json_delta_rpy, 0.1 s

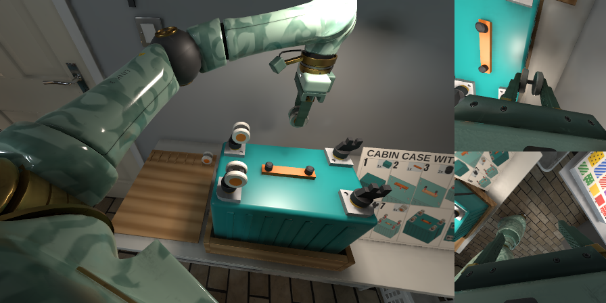R 415 -391 500, 0 0 -100, 0 -100 0, 110. L 576 151 350, 0 0 -100, 86 51 0, 37. Base. Head 38 45. Camera 143 50 624, 56 43 -71, 61 -79 0

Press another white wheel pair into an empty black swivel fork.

{"left": {"position": {"x": 3.5, "y": -23.0, "z": 7.3}, "grip": 0.00}}
